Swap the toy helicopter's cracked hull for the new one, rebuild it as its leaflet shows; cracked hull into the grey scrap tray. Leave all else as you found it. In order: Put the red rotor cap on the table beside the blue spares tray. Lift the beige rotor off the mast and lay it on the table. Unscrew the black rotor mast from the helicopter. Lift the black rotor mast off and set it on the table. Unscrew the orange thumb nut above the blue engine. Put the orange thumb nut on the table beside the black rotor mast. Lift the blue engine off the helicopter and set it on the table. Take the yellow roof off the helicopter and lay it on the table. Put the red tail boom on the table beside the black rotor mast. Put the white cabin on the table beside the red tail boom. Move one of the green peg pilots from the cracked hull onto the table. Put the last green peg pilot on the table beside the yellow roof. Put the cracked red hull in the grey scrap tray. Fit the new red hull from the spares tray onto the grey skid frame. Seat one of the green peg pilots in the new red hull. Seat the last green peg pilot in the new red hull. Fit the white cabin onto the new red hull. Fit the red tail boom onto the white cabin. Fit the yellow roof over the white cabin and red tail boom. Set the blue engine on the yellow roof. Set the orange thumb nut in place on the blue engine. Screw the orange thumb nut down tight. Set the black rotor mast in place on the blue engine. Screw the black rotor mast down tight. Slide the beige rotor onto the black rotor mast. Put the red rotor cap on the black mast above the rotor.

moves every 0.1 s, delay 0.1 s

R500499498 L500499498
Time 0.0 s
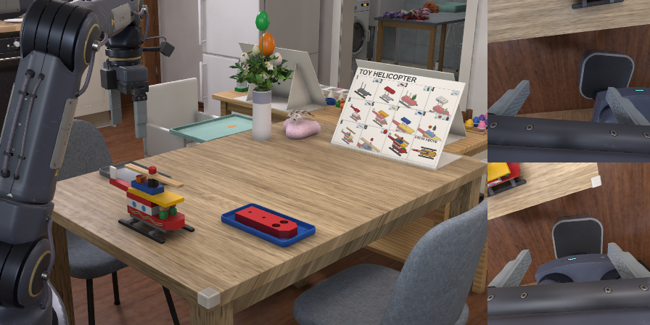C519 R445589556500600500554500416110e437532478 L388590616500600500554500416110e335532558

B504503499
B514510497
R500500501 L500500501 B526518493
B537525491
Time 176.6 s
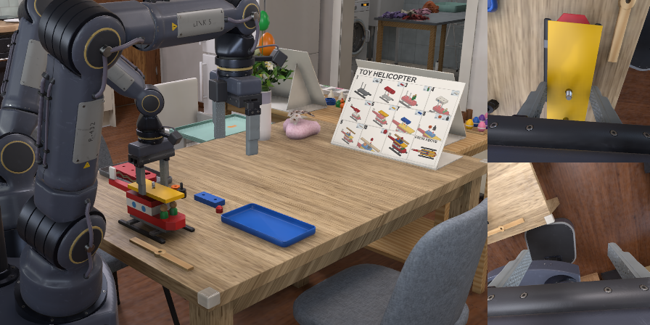C519 R498589530500600500550500413110e447531471 L445652630500600500430500428059e390538617

L500503499
hold
hold
L499500500
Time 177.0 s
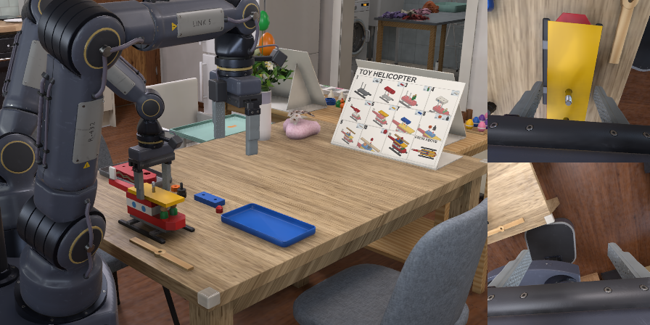C519 R498589530500600500550500413110e446531471 L445653630500600500430500428077e391538618

hold
hold
hold
L499494499
L500487500
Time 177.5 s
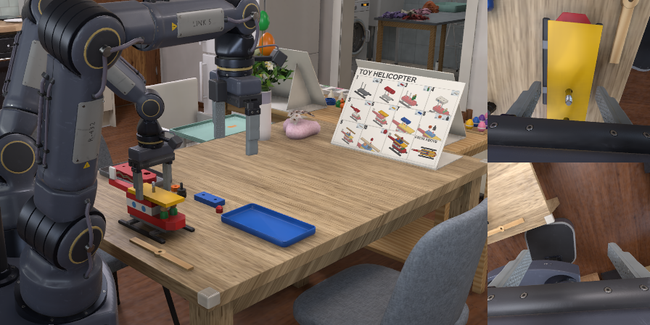C519 R498589530500600500550500413110e447531471 L445652630500600500430500428077e391538618

L503475504
L508467509500500500478
L515473520
L523485531
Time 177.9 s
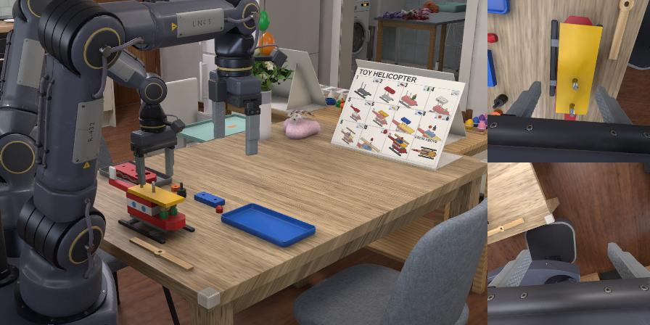C519 R498589530500600500550500413110e447531471 L447641633500600500430500428077e387536615

L528500536
L530510539
L530516539
L529519538501500499500
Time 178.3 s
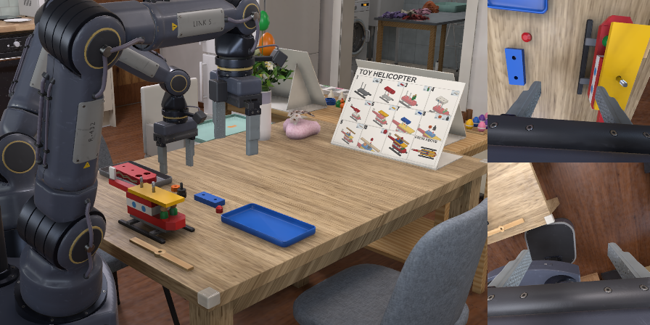C519 R498589530500600500550500413110e447531471 L460643649499600499430499428077e396542622

L529521538
L528523537
L525529533
L521534528
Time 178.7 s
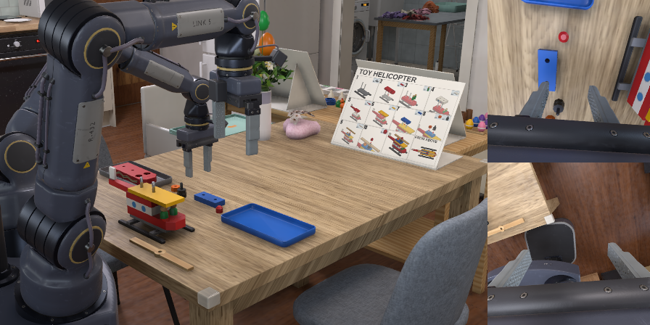C519 R498589530500600500550500413110e446531471 L474654667500600499430499429055e413559633

L513532517
L506527509
L502516503
hold
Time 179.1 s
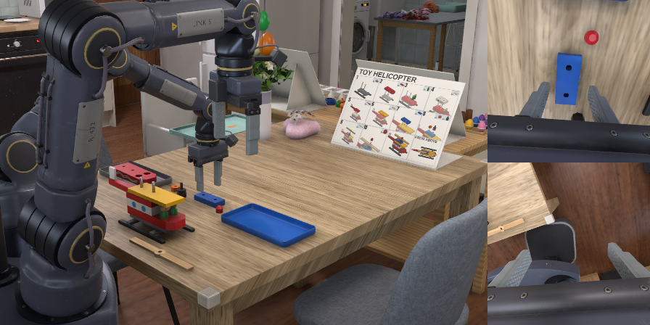C519 R498589530500600500550500413110e446531471 L478665672500600499430500429055e419568637

hold
hold
L499508500
L499516500500501500500
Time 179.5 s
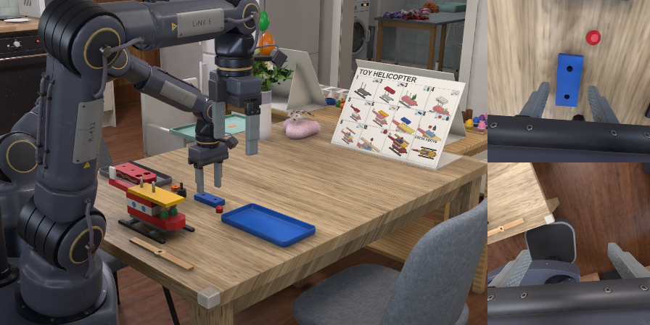C519 R498589530500600500550500413110e446531471 L478666673500600500430500428055e419568637

L499519500
L500515500500500500471
L499509499
L499503499
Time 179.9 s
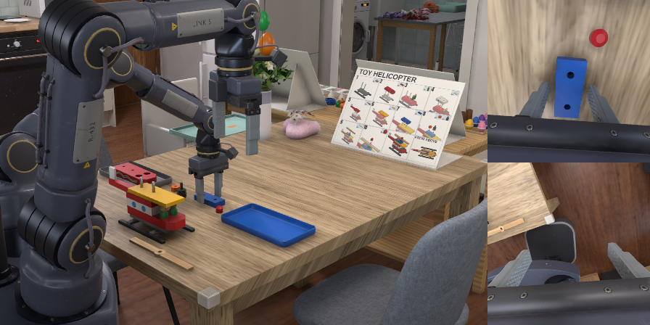C519 R498589530500600500550500413110e446531471 L478674673500600500430500429050e421573639

hold
hold
hold
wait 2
L498488498
